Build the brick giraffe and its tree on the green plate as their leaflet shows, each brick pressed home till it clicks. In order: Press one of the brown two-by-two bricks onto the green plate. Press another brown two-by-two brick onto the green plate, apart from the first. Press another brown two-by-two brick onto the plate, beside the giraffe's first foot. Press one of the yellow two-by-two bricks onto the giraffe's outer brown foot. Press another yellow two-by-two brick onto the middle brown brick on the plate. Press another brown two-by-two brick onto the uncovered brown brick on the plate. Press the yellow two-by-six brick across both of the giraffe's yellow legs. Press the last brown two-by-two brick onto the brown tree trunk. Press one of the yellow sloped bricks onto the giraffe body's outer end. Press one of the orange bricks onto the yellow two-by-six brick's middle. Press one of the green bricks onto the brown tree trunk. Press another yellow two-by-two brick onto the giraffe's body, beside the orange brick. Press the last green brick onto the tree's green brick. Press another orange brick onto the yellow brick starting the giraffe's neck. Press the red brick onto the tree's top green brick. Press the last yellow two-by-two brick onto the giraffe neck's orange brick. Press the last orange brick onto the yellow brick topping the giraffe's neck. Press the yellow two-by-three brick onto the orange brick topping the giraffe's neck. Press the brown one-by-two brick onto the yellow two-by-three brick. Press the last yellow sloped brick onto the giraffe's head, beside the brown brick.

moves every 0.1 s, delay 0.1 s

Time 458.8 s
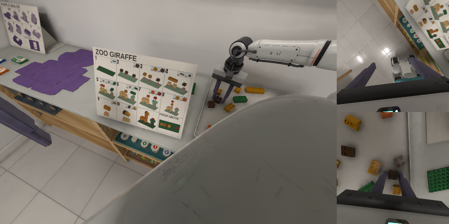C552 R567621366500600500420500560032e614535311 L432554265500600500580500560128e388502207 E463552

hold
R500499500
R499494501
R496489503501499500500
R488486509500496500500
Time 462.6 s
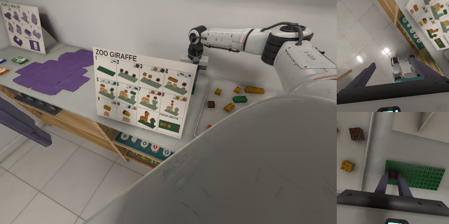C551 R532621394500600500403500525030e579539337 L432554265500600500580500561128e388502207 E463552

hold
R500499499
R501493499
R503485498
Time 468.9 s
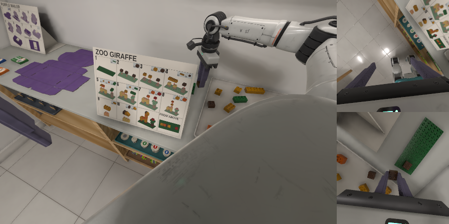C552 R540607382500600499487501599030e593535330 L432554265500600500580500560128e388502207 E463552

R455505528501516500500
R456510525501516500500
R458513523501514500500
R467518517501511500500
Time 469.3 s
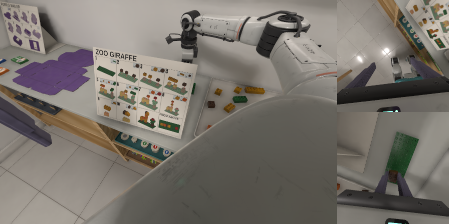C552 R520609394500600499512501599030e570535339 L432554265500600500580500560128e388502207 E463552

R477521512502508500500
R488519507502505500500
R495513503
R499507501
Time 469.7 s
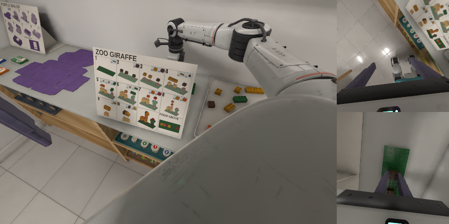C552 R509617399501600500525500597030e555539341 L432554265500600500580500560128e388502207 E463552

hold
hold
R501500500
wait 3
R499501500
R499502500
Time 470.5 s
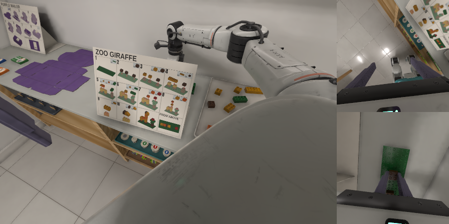C552 R509619400500600500525500597030e555540341 L432554265500600500580500560128e388502207 E463552

R499504500
R500505501
R500507500
R500509500
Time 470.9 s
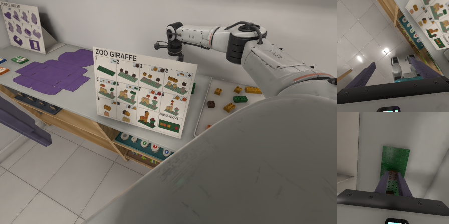C551 R509620400500600500525500597030e554541341 L432554265500600500580500561128e388502207 E463552

R500513500
R500514500499500500500
R500514500
hold
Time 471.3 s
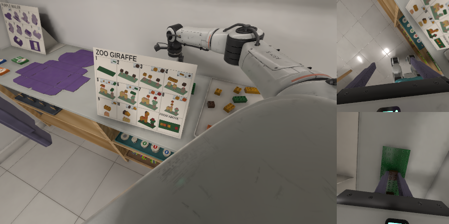C551 R509621401500600500526500597030e553542342 L432554265500600500580500560128e388502207 E463552

hold
R500508500
R500502500500500500512
R500501500
hold
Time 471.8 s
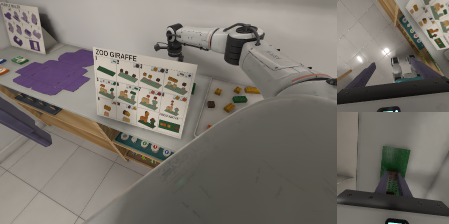C551 R509621400501600500526500597030e553541341 L432554265500600500580500561128e388502207 E463552

hold
hold
hold
R500498500
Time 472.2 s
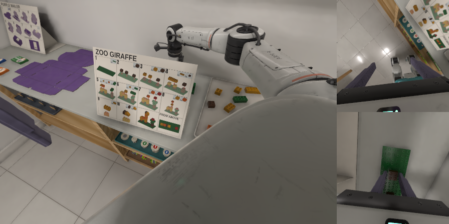C552 R509621400501600500526500597042e554541341 L432554265500600500580500560128e388502207 E463552

R500492499
R502485498500499501500
R511478492500498502500
R520476484500497503500
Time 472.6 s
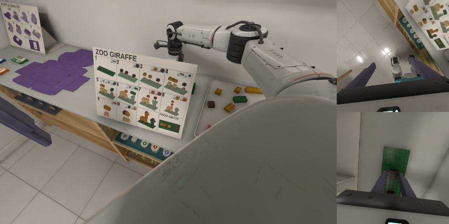C552 R509618399500600500525500597042e556540341 L432554265500600500580500560128e388502207 E463552

R530482474501496504500
R537491467501495505503
R541496464500495506500
R541498464500494506500
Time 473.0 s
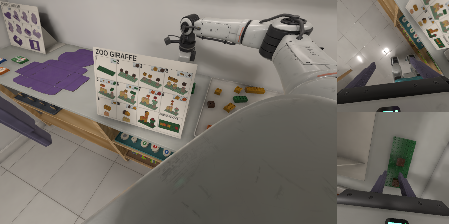C551 R521610389494600502519499598042e580536337 L432554265500600500580500560128e388502207 E463552

R541499464500494506500
R541499464500494506500
R541499464499494506500
R539500465499495506500
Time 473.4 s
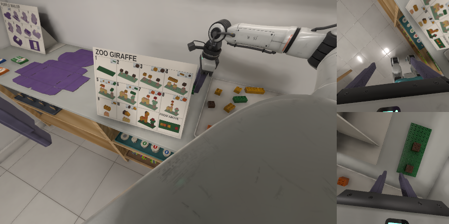C552 R539609374485599503511499599045e604536322 L432554265500600500580500560128e388502207 E463552

R534503470499495505500
R527505475499496504500e523501467 Le500500500
R518509484499497502500
R509511492
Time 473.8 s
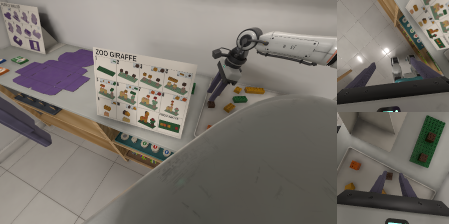C551 R554610361477597501503500600045e619535304 L432554265500600500580500561128e388502207 E463552

R504510496
R502507499500500501500
R501503500500500501500
R500501500
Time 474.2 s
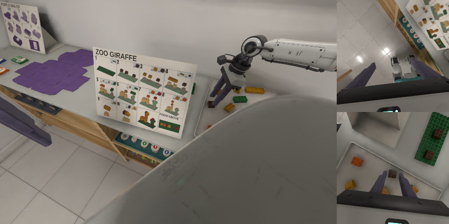C552 R556614358476597501502500600045e621535302 L432554265500600500580500561128e388502207 E463552

hold
hold
R500504500
R500509499500499500500
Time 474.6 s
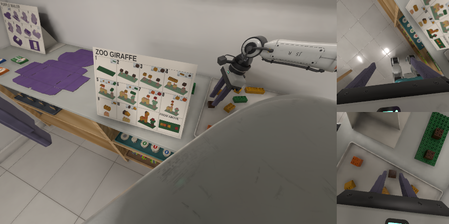C552 R556615358476597500502500600045e620535302 L432554265500600500580500560128e388502207 E463552

R500512499
R500512500
R500509501
R500506500
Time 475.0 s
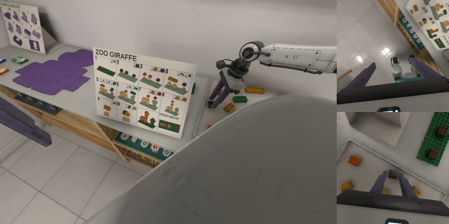C552 R556619358476597500501500600045e620535303 L432554265500600500580500560128e388502207 E463552

hold
R500501500
hold
R500500500500500500475
hold
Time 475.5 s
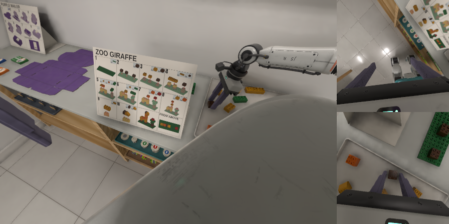C552 R556621358476597500501500600045e620535303 L432554265500600500580500560128e388502207 E463552

hold
hold
hold
hold
R500497500
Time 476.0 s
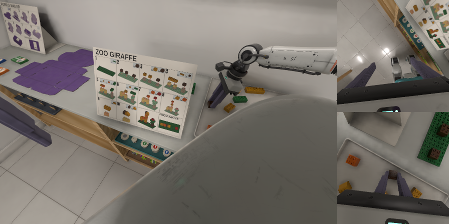C551 R556621358476597500501500600031e620535303 L432554265500600500580500560128e388502207 E463552

R499491501
R494484504500501500500
R486478510500502500500
R476480518500503500500
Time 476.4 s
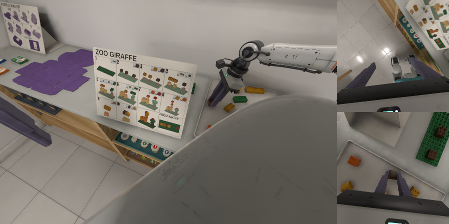C551 R555617359476597500502500600030e620535303 L432554265500600500580500560128e388502207 E463552

R466487525500504500500
R460493529500504500500
R458497531500504500500
R458499531501505500500
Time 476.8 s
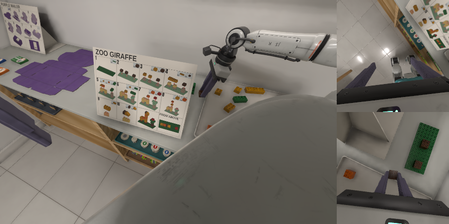C552 R541610369476597501507501600030e611535315 L432554265500600500580500561128e388502207 E463552

R459500530501505500500e463499531 Le500500500
R459499531501505500500
R458498532501505500500
R458500531501505500500
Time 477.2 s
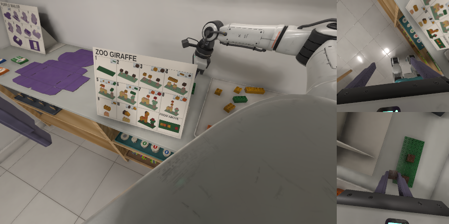C551 R523610382476597502514501599030e594535330 L432554265500600500580500560128e388502207 E463552

R459500531501504500500
R460501530501504500500
R461504529501505500500
R467510525502504500500
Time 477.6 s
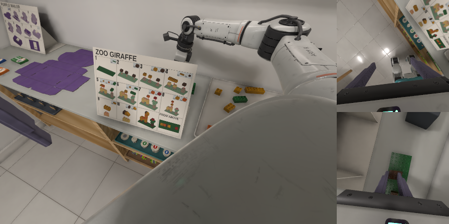C552 R505610395477597503521501598030e572536339 L432554265500600500580500560128e388502207 E463552

R477516518502503500500
R487518511
R495516506
R499511503
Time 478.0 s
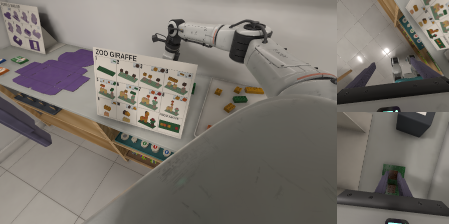C552 R494616403477597506525500597030e556540341 L432554265500600500580500560128e388502207 E463552

hold
hold
hold
R500500500
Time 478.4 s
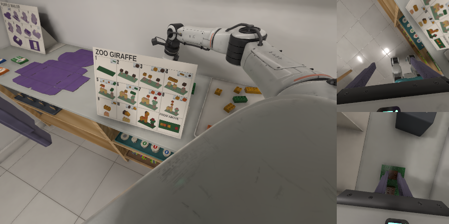C552 R493618404477597506525500597030e555541341 L432554265500600500580500560128e388502207 E463552

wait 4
R499501499
R499503499
R500505500
R500507500
R500509500
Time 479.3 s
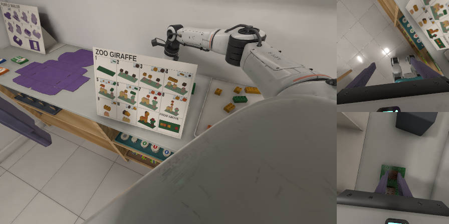C551 R493620404477597506525500597030e554542341 L432554265500600500580500560128e388502207 E463552

R500512500499501500500
R500515500499501500500
hold
R501513500
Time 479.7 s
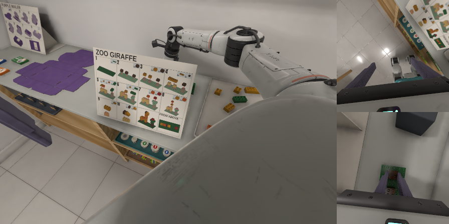C551 R493621405476597506525500597030e554543342 L432554265500600500580500560128e388502207 E463552

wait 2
R500507500
R500502500500500500512
R500501500
hold
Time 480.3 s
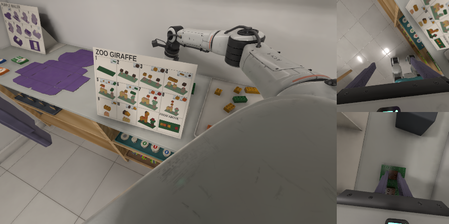C551 R493620404476597506525500597030e555543341 L432554265500600500580500561128e388502207 E463552

hold
hold
R500500500
R500498500
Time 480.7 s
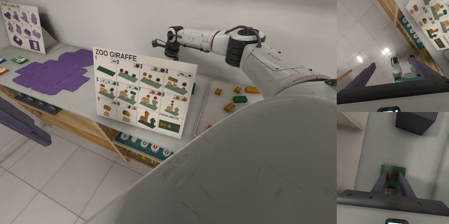C552 R493621404476597506525500597042e555543341 L432554265500600500580500560128e388502207 E463552

R502493500
R505487499500501500500
R515483495500502500500
R525480492499503500500e531485498
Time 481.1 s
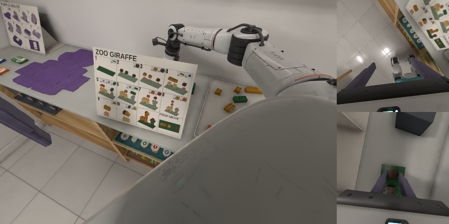C552 R494618404476597506526500597042e557541341 L432554265500600500580500560128e388502207 E463552

R537481490499504500500
R543484488500505500500
R547488486500506500500
R548490485499506500503
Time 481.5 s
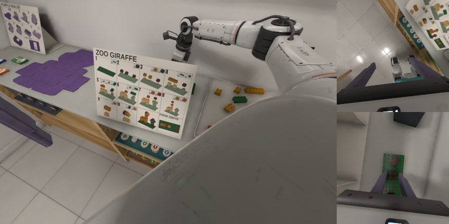C551 R509610400477597508532500595042e574536338 L432555265500600500580500561128e388503207 E463552

R549492486499506500500
R549494486499506500500
R549496486499506500500
R549498486499505499500
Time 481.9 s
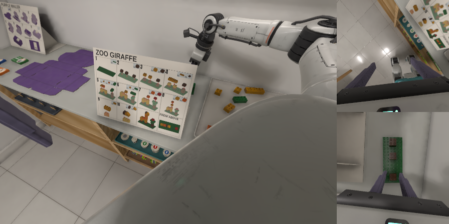C552 R530607393477597510541500591045e594535329 L432555265500600500580500560128e388503207 E463552

R549501486499505499500
R548503486500506500500
R547505486500506500500
R545507487499505500500
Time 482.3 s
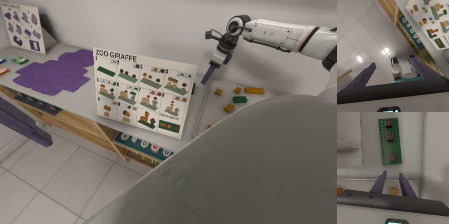C552 R552607387479597512548500588045e609535317 L432555265500600500580500561128e388503207 E463552

R538511489499504500500e517502478
R530513492500504500500e512503483
R519513495e507502490
R510511497499501499500e502500496
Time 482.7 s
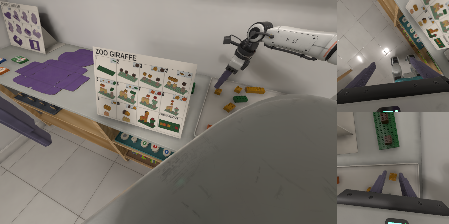C552 R568610383479597513554500584045e617535307 L432554265500600500580500560128e388502207 E463552

R503509499e500500500
R500506500e500500501
R500503500500500500500e500500500
Re500500499
